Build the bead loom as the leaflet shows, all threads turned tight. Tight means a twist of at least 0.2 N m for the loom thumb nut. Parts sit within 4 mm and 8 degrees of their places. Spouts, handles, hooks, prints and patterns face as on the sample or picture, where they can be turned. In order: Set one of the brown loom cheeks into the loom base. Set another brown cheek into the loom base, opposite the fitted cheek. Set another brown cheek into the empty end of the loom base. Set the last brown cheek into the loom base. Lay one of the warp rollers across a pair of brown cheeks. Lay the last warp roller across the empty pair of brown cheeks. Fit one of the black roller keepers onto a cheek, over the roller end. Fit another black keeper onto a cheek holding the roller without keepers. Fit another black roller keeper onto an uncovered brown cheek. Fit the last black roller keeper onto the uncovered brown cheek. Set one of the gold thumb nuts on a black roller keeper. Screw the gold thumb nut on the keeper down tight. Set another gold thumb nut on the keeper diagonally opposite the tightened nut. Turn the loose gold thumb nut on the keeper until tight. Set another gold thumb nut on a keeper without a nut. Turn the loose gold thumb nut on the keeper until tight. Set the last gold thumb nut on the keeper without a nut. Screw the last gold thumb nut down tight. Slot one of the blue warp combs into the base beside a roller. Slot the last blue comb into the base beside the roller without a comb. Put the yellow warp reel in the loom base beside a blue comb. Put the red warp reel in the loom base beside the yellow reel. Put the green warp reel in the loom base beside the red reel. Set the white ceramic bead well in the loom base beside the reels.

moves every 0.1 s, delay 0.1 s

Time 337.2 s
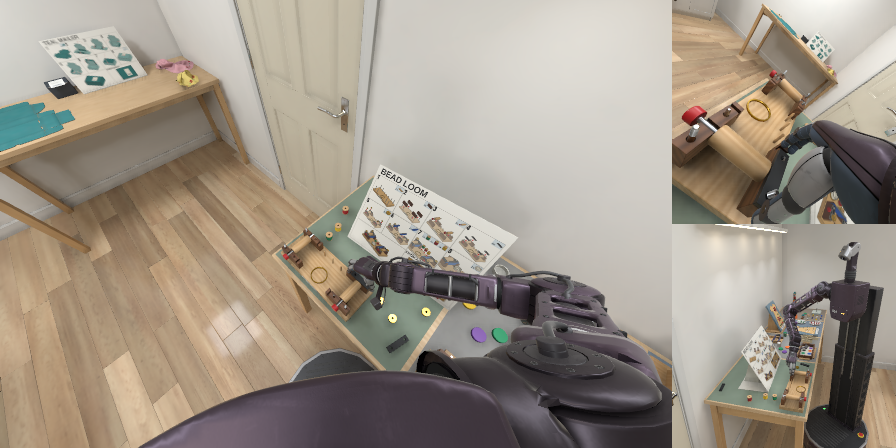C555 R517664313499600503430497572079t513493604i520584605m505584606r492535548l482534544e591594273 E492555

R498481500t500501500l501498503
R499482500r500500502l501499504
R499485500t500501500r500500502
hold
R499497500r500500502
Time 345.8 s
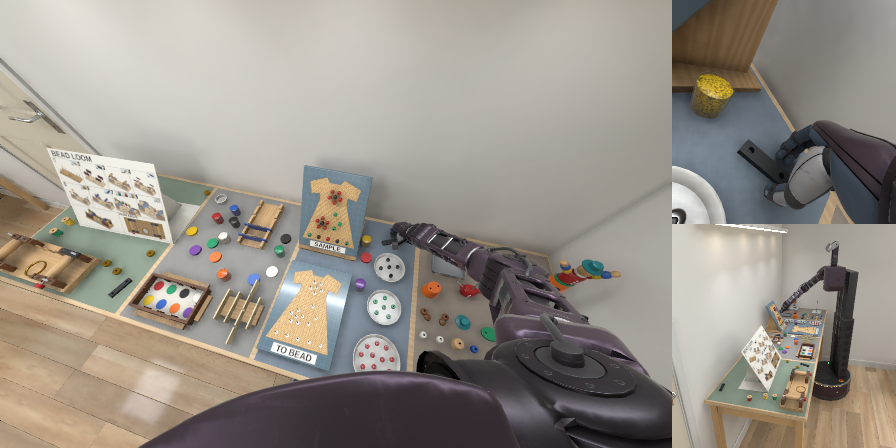C555 R555682358500600500482500598030t513518605i520561606m505561605r492534555l482533550e577598285 E492555

Rt500505500i500494500m500495500
hold
Rt500506500i500494500m500494500
Rt500506500i500494500m500494500
Rt500506500i500494500m500494500
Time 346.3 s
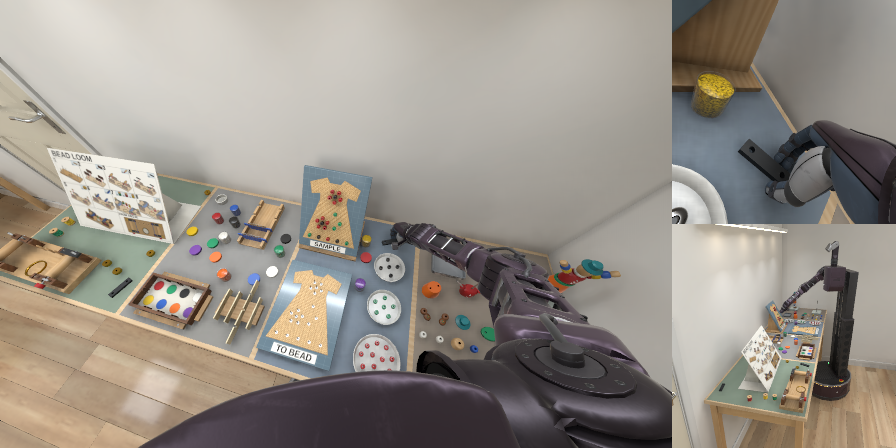C555 R555682358500600500482500598019t513522605i520554606m505554606r492534555l482533550e578597285 E492555

Rt500506500i500493500m500494500
Rt500502499i500496499m500494499
Rt500508498m500498499
Rt501515495i499494497m499496497r500500498l500501498
Rt502522493i498492497m499493496l501500498
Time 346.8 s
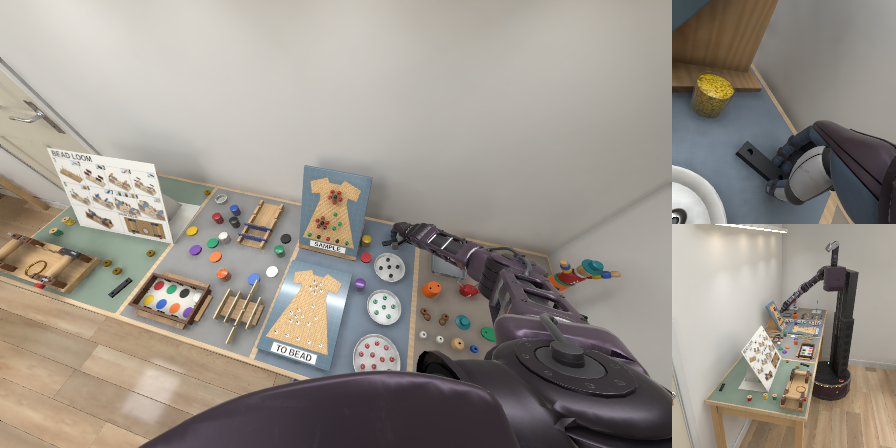C555 R555682358500600500482500598014t512523605i520550605m505550605r492534555l482533550e578597285 E492555

Rt502522493i498491497r500500497l501500498
Rt502520493m500492496l501500498
Rr500500498l500500498
Rr500500498l500500498
Rr500500498l500500498
